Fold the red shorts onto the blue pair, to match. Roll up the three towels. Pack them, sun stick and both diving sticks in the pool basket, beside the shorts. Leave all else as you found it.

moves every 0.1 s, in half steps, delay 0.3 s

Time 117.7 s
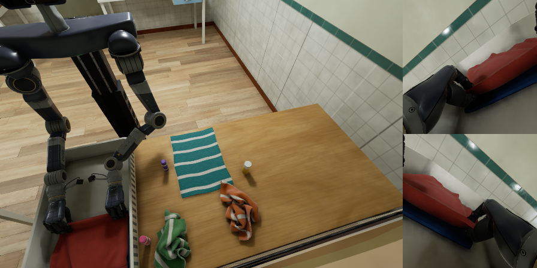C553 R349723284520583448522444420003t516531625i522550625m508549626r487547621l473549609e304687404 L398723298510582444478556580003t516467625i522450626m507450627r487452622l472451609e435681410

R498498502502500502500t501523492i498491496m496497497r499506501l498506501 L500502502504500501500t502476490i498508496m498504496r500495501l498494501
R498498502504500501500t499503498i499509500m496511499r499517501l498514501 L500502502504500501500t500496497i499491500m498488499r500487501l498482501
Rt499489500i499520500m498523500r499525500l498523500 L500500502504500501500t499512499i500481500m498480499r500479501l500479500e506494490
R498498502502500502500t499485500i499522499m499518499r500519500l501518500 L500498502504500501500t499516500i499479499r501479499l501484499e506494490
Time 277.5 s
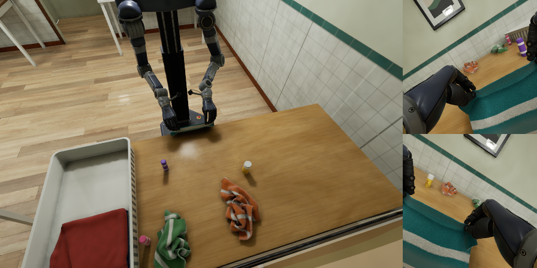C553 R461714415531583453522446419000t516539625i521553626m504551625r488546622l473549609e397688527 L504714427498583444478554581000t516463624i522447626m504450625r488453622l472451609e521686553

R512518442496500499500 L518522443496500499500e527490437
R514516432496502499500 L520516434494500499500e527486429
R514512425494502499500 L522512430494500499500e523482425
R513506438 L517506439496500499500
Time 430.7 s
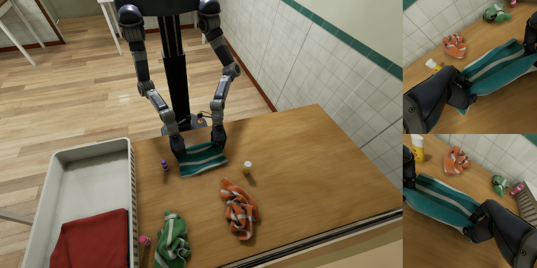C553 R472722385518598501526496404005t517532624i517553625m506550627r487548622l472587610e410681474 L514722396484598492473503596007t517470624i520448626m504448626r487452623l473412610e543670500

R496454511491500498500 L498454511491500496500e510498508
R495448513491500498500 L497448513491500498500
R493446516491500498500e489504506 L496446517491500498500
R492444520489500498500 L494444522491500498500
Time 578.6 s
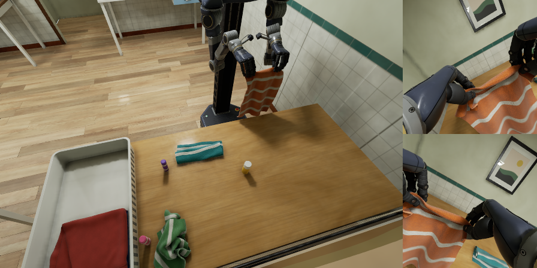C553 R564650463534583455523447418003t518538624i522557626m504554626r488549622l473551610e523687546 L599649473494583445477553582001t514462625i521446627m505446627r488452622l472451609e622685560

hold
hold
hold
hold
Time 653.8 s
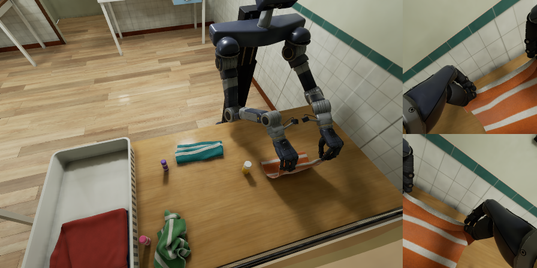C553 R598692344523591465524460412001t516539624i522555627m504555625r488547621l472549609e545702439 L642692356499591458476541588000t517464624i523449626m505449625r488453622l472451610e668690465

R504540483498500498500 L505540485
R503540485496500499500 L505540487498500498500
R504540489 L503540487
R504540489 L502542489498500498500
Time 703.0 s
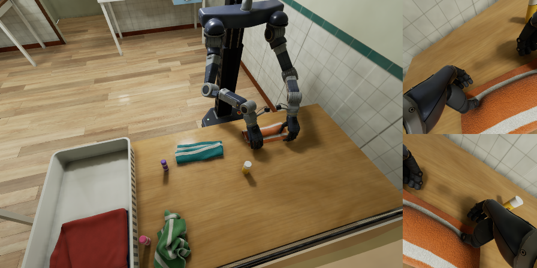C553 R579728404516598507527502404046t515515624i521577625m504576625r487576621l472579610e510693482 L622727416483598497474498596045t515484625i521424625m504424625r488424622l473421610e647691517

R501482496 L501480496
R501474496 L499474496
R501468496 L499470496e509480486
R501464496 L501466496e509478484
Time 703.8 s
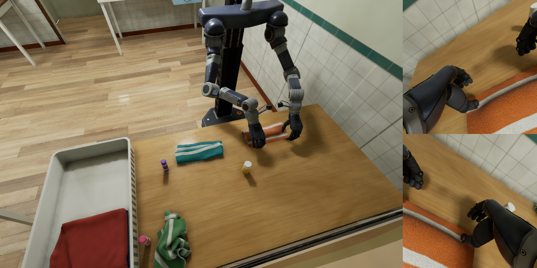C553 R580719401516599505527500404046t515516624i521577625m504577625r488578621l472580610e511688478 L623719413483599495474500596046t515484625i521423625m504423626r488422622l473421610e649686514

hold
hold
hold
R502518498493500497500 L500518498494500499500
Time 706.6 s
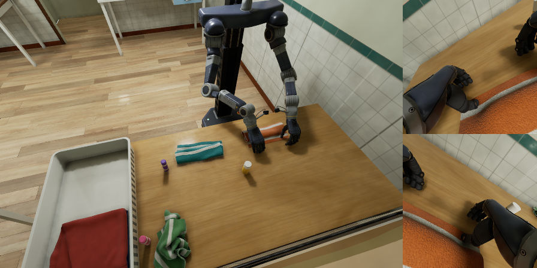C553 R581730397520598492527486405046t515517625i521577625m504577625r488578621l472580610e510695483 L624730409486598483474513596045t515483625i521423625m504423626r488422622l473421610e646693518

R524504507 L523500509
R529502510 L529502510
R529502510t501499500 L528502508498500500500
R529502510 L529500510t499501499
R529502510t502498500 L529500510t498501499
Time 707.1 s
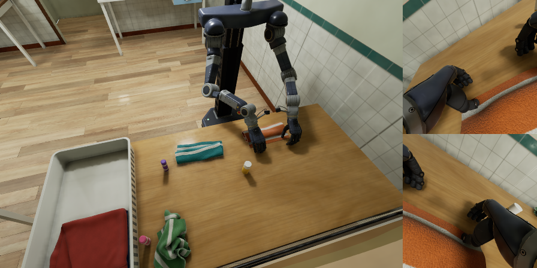C553 R585730398520598492527486405045t514518624i521577625m504577625r488578621l472580610e512694483 L627730410486598483474513596045t516483625i521423625m504423626r488422622l473421610e648694520

R529502510 L529500510
R529502512t502498501 L528500508t497501500
R529502510 L528500508
R529502510 L527500511
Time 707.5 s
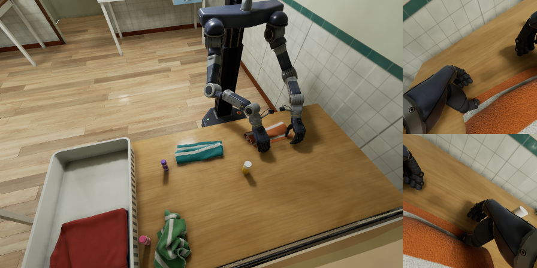C553 R591730400520598492527486405045t515517624i521577625m504577625r488578621l472580610e516694482 L633730412486597482474514596045t516483624i521423625m504423626r488422622l473421610e650695523

R529502510 L527500511
R529502510 L528500508
R529504510 L528502508
R525504511 L526500509
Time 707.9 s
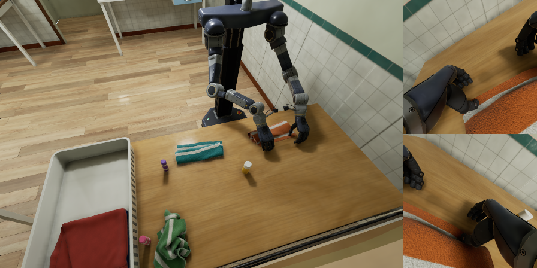C553 R597730401520598492527486405046t515517625i521577625m504577625r488578621l472580610e519693481 L639730414486597482474514596046t515484624i521423625m504423626r488422622l473421610e652695525

R516502507 L516500507
hold
hold
Rt501499500 Lt498501501
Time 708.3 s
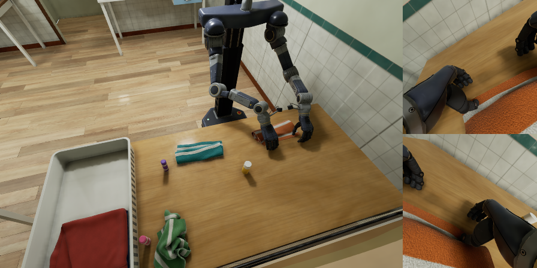C553 R603730403520598492527486405046t515517625i521577625m504577625r488578621l472580610e523692481 L645730415486597482474514596046t515484624i521423625m504423626r488422622l473421610e653695527

hold
R501504504
B500501500
B500503500
Rt500499500 B499504500
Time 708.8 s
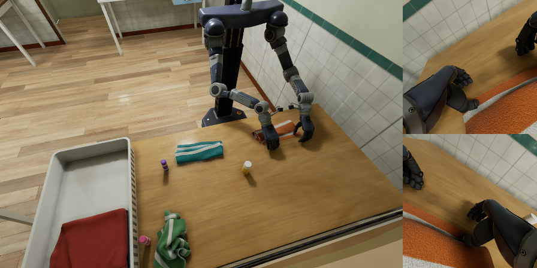C553 R603730403520598492527486405046t515516625i521577625m504577625r488578621l472580609e523692481 L646730415486597482474514596046t515483625i521423625m504423626r488422622l473421610e654695527

B499505500
R501502504 Lt498501499 B499505500
B499506500
B499507500
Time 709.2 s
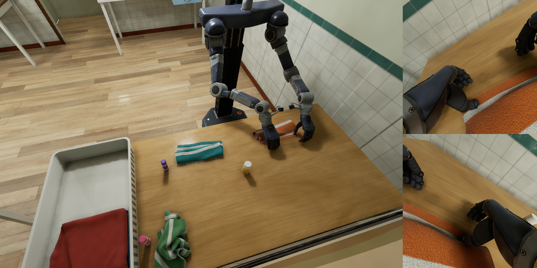C553 R604730404520598492527486405045t515517624i521577625m504577625r488578621l472580610e524692481 L647730416486597482474513596045t515483625i521423625m504423626r488422622l473421610e655695528

B499508500
B499509500
Rt501498500 B499509500
B498509500
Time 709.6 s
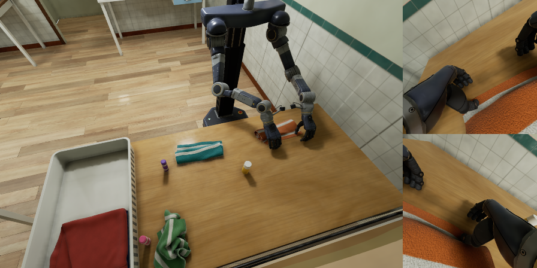C553 R607730405520598492527486405046t515517624i521577625m504577625r488578621l472580610e527692483 L650730417486597482474513596046t515484624i521423625m504423626r488422622l473421610e658695529

B498510500
B498510500
B499510500
B499510500
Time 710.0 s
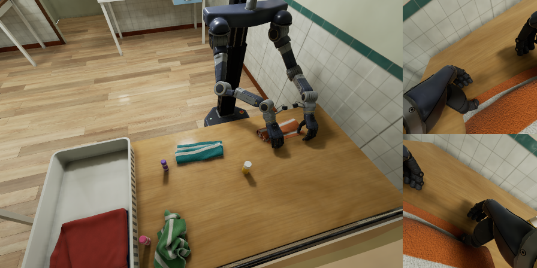C553 R611730407520598492527486405046t515517624i521577625m504577625r488578621l472580610e531692484 L654730419486597482474513596046t515483624i521423625m504423626r488422622l473421610e662695531

B498511499
Lt498501501 B498510499
B499510500
B499510501
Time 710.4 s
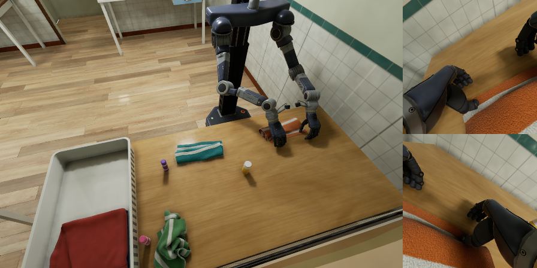C553 R615730409520598492526486405046t515516624i521577625m504577625r488578621l472580610e535692486 L658730421486597482474513596046t515483624i521423625m504423626r488422622l473421610e666695533

B498509500
B498508500
B499508500
B499507500
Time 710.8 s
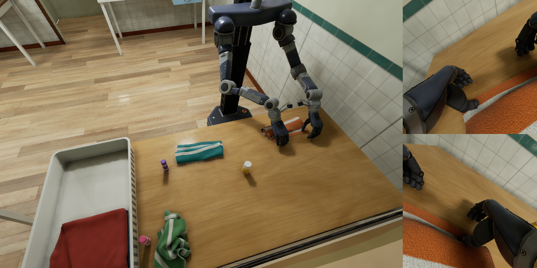C553 R619730410520598492527486405046t515516624i521577625m504577625r488578621l472580610e539692488 L662730422486597482474513596045t515483625i521423625m504423626r488422622l473421610e670695534

Lt498501499 B499506500
Rt501499501 B499506500
Lt498502499 B499505500
B499504500
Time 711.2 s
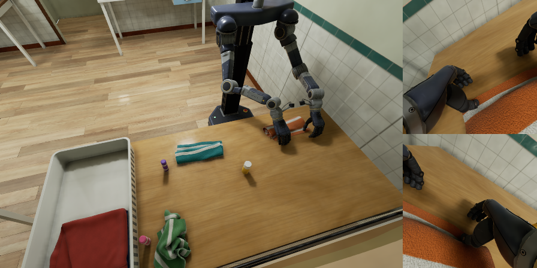C553 R622730412520598492527486405046t515516624i521577625m504577625r488578621l472580609e542692490 L665730424486597482474513596045t515483625i521423625m504423626r488422622l473421610e673695536

hold
B500502500
Lt499501501
hold
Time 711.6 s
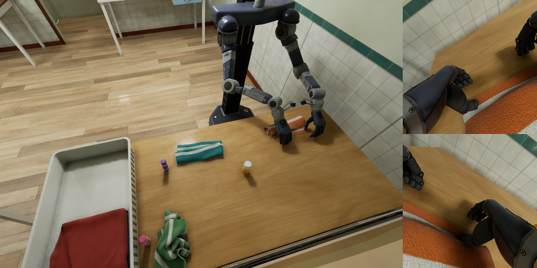C553 R624730413520598492527486405045t515517625i521577625m504577625r488578621l472580610e544692490 L666730425486597482474514596046t515484624i521423625m504423626r488422622l473421610e674695537

Rt501499500 B500501500
B500502500
Rt501498499 B499503499
B499505500
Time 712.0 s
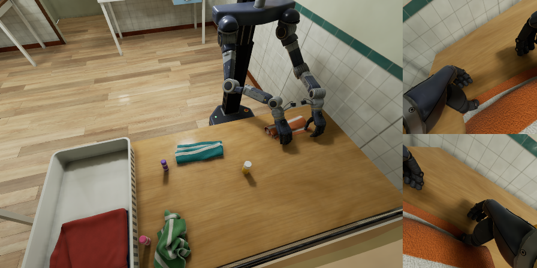C553 R624730413520598492527486405046t515517625i521577625m504577625r488578621l472580610e544692490 L667730425486597482474513596046t515484625i521423625m504423626r488422622l473421610e675695537

B499506500
B499506500
Lt497501500 B499507500
Rt501499501 B499508500
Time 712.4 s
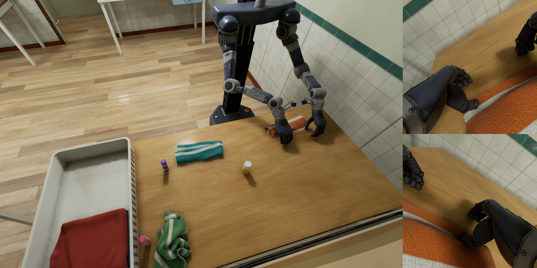C553 R626730414520598492526486405046t515516624i521577625m504577625r488578621l472580610e546692491 L668730426486597482474513596046t516484625i521423625m504423626r488422622l473421610e677695537

B499508500
Lt498500499 B499509500
B498510500
B498510500
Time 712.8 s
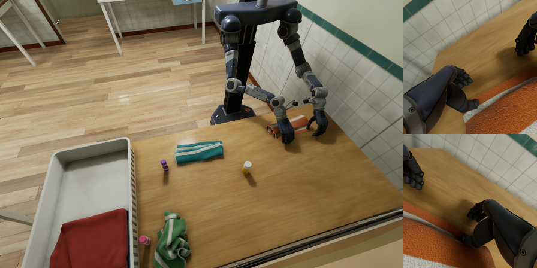C553 R629730415520598492526486405046t515516624i521577625m504577625r488578621l472580610e549692493 L671730427486597482474513596046t515484625i521423625m504423626r488422622l473421610e680695539

Lt498501500 B499510500
B499510500
B498510499
B498510499
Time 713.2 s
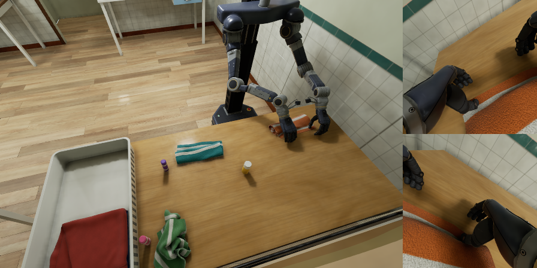C553 R633730417520598492526486405046t515517624i521577625m504577625r488578621l472580610e553692495 L676730429486597482474513596045t515483624i521423625m504423626r488422622l473421610e684695541

B498510500
B499510500
B499510500
Lt498502501 B499509500
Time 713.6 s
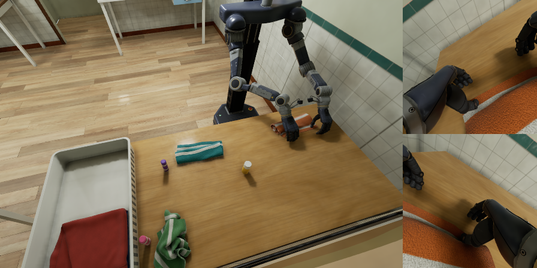C553 R637730419520598492526486404046t515517624i521577625m504577625r488578621l472580609e557692497 L679730431486597482474513596045t515483624i521423625m504423626r488422622l473421610e688695542

B498508500
B498507500
B499507500
Rt501498500 B500506500
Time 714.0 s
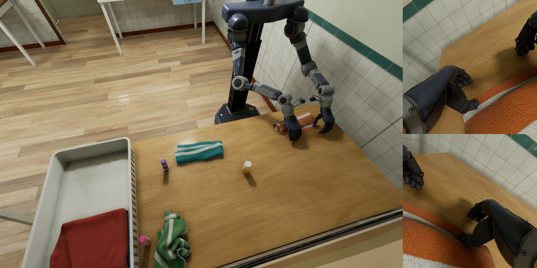C553 R641730420520598492526486404046t515517624i521577625m504577625r488578621l472580610e561692498 L683730432486597482474514596046t515483625i521423625m504423626r488422622l473421610e692695544

Lt499501500 B499505500
B499504500
B500503500
Lt498501499 B500502500
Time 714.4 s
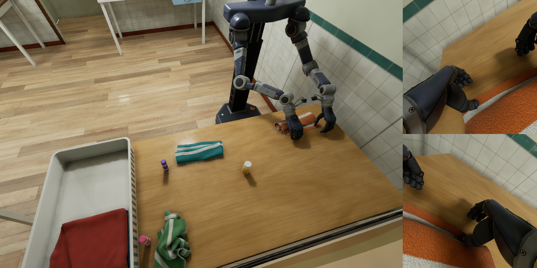C553 R643730421520598492526486404046t515516624i521577625m504577625r488578621l472580610e563692499 L686730433486597482474513596046t515484625i521423625m504423626r488422622l473421610e694695545

hold
B499504500
Rt500499501 Lt498500500 B498511500
B498516500
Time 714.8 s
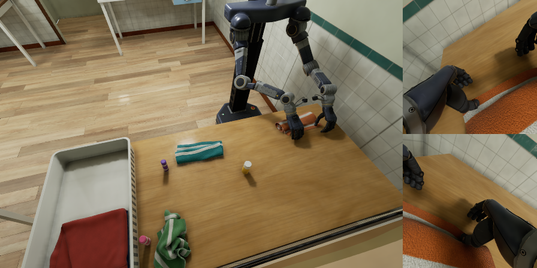C553 R644730422520598492526486404046t515516624i521577625m504577625r488578621l472580609e564692500 L686730434486597483474513596046t515484624i521423625m504423626r488422622l473421610e695695545

Lt498500500 B498512500
hold
hold
Rt501498500
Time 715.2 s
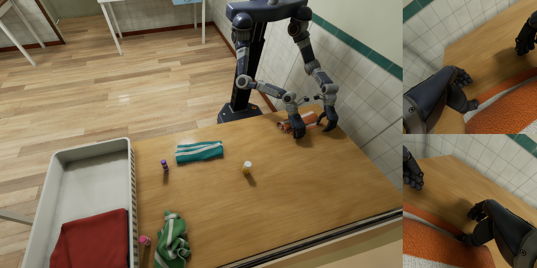C553 R649730424520598491526486405046t515516625i521577625m504577625r488578621l472580610e569692502 L692730436486597482474514596045t515483624i521423625m504423626r488422622l473421610e700695548

hold
Rt498498499
Rt497499499
Lt500501501
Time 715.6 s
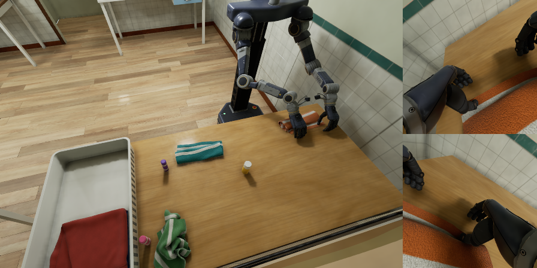C553 R649730424521598492526486404046t518516625i521577625m504577625r488578621l472580610e569692502 L691730436486598483474513596045t513483624i521423625m504423626r488422622l473421610e700695548

Rt497499500
hold
R498498502 L498498502t500502500
R505500505 L505500503
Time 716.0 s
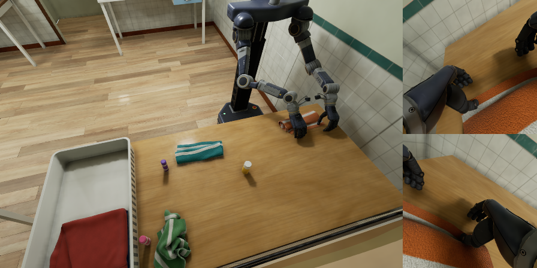C553 R649730424520598492526486404046t516516624i521577625m504577625r488578621l472580610e569692502 L691730436486597482474514596045t514483625i521423625m504423626r488422622l473421610e700695548

R514500507 L516500507
R521500510 L523500511t500501500
R523500511 L523500513
R525500513 L523500511
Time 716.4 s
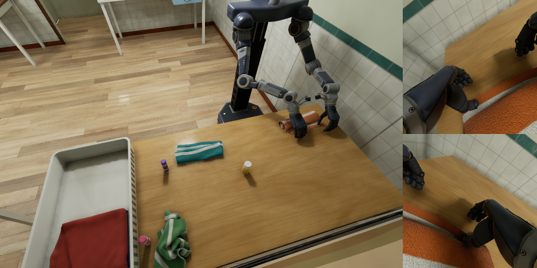C553 R650730425520598492526486404046t513517624i521577625m504577625r488578621l472580610e570691502 L693730436486597483474513596046t515484625i521423625m504423626r488422622l473421610e700695548

R523500511t501499501 L523500511
R523500511t502499501 L523500511
R523502511 L523500511t498500500
R516502509t502499500 L516500509
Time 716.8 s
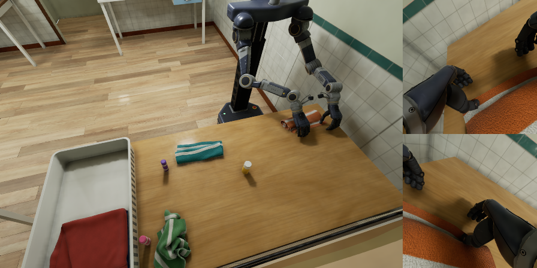C553 R656730427520598492526486404046t513516624i521577625m504577625r488578621l472580610e573691502 L698730439486597482474514596046t516484625i521423625m504423626r488422622l473421610e701696551

Rt502499500 L507500505
R500502502t502498500
Lt498500500
Rt502499500
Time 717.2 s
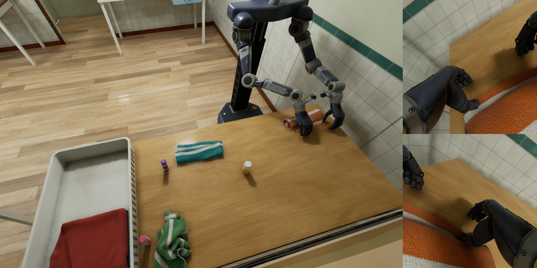C553 R659730429520598492526486404046t514517624i521577625m504577625r488578621l472580610e576690502 L702730441486597482474514596046t516484625i521423625m504423626r488422622l473421610e702696552

R498498502t502499500 L500496500t498500500
R500492500 L500492498
R500486498 L500484498t498500500
R500478498 L500478498
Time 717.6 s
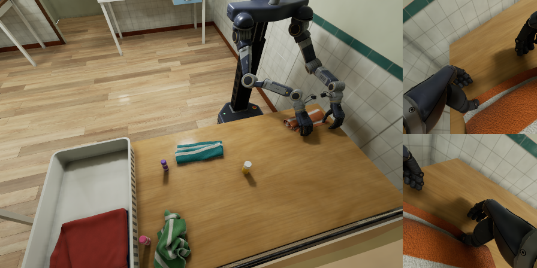C553 R659730429520598492526486404046t516516624i521577625m504577625r488578621l472580610e576690502 L702730440486597483474513596046t515484625i521423625m504423626r488422622l473421610e702696552

R499472496t499500500 L500472498t501500500
R499468496t499501500 L498468498
R500462498 L499462496
R499456496 L499458496
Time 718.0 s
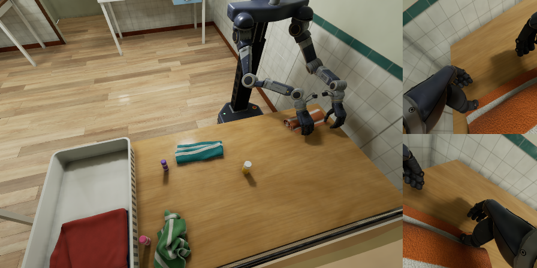C553 R660726428520598491526486404047t516516624i521577625m504577625r488578621l472580610e576689501 L702726440486597482474514596046t514484625i521423625m504423626r488422622l473421610e703695551

R499466496 L500466498
R498486500 L498484500
hold
hold
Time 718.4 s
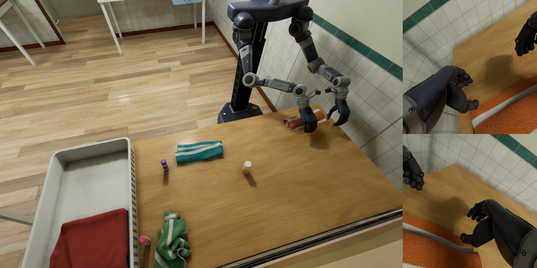C553 R660718426520598491526486404046t516516624i521577625m504577625r488578621l472580609e577686499 L702718439486597482474514596046t515484625i521423625m504423626r488422622l473421610e705692549

hold
R498494502e499490494 L498494502e505488497
R498482502e499478494 L498482502e505478497
R498468500e502466498 L498468502e502466498
R497456503e502458500 L498456502e499458496
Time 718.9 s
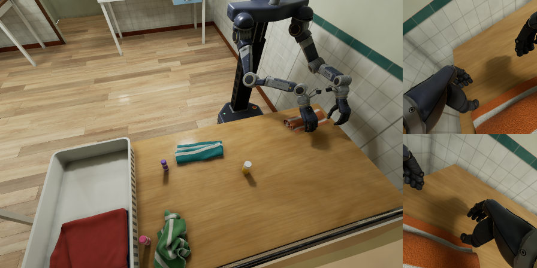C553 R660718427520598491526486404046t516516624i521577625m504577625r488578621l472580610e577685499 L702718438486597482474514596046t515484625i521423625m504423626r488422622l473421610e705691549

R497446503e503454497 L498446502e501452494
R498450502e503454497 L498448500e501454494
R498454500e503456497 L498454500e501456494
R498458500e502458500 L498460502e499458496
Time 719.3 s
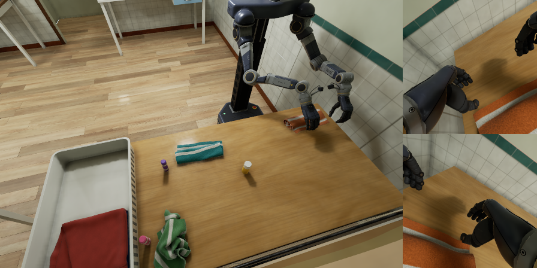C553 R660710427520598491526486404046t516517624i521577625m504577625r488578621l472580609e576677498 L702710439486597482474514596046t515484625i521423625m504423626r488422622l473421610e706683549

R498460502e502458500 L498460502e500458498
R498462502e502458500 L498460502e499458496
R497460503e502458500 L498458502e499458496
R497458503e502458500 L498458502e499456496
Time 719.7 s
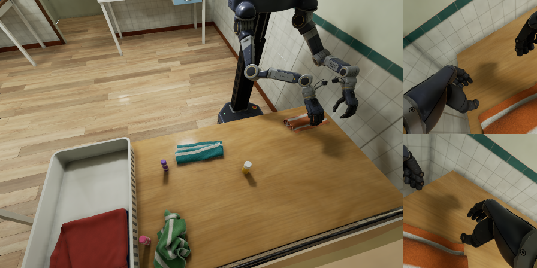C553 R660700426520598491526486404046t516517624i521577625m504577625r488578621l472580610e577668498 L702700438486597482474514596046t515484625i521423625m504423626r488422622l473421610e706674549

R498462502e502458500 L496462501e499458496
R498476502e502464502 L498476500e498466498
R498490502 L498490502
hold
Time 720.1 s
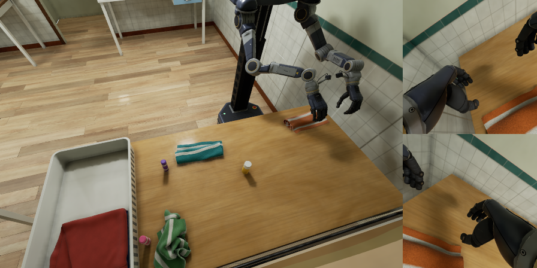C553 R660691427520598491526486404046t516517624i521577625m504577625r488578621l472580609e576659498 L702691438486597482474514596046t515484625i521423625m504423626r488422622l473421610e706665549

R498498500
hold
hold
R465498508t499505500i500495500m500495500r500495500l500496500 L488494529498500498500
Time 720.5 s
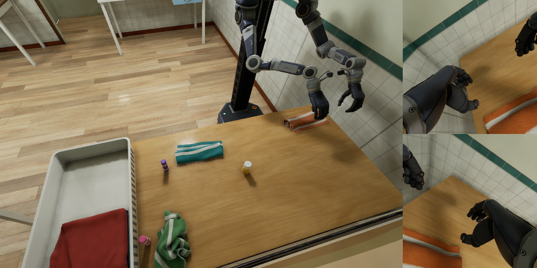C553 R660689427520598491526486404046t516517624i521577625m504577625r488578621l472580610e576657498 L702689439486597482474514596046t515484625i521423625m504423626r488422622l473421610e706663549

R431500511500500502500t499512500i500488500m500489500r500488500l500489500 L477490556496500499500
R417500514501500504500t500512500i500488500m500488500r500488500l500489500 L471488566496500499500
R419500514501500504500t500507500i500495500m500493500r500493500 L473488563498500498500
R423502511t501507498i500496499m500498499r500495500l500494500 L474492561498500498500
